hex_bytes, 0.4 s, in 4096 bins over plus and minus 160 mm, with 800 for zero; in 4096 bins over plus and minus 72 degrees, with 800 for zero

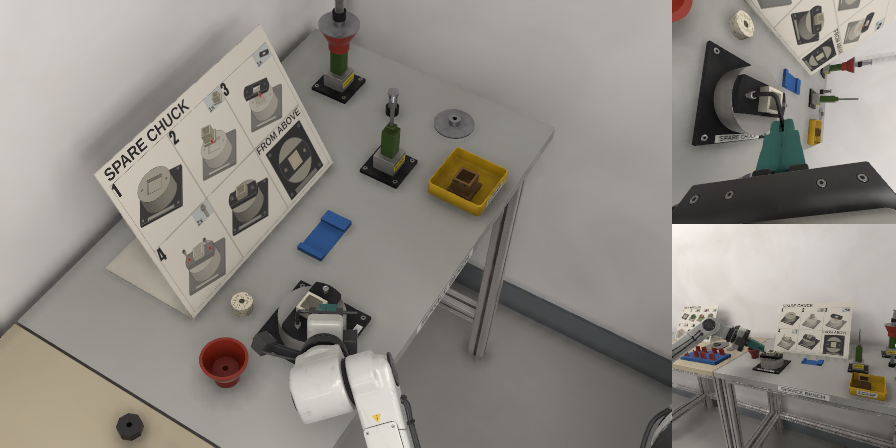R -9 1212 825, 3 50 87, 2 -87 50, 4. Base. Camera 1320, 0 77 64, 100 0 0

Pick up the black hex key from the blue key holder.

8007D58048017D081EFF9800800800
